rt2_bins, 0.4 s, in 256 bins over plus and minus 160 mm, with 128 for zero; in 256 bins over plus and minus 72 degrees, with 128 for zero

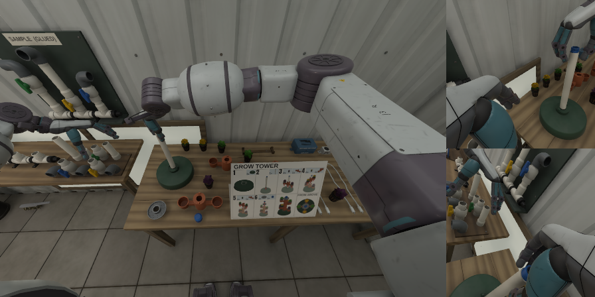R 626 266 331, 1 -2 -100, 76 65 0, 40, tips 22 27 153, 29 88 155, 6 88 154. L 613 539 282, -21 -38 -90, -87 50 0, 119, tips 22 14 152, 30 -130 154, 6 -130 154. Base. Camera 134 -3 785, 66 -2 -75, -4 -100 0

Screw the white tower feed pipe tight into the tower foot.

0 127 127 128 128 129 178 168 128 128 128 128 128 128 128 128 128 128 128 128 128 128 128 0 128 128 128 128 128 128 128 128 128 128 128 128
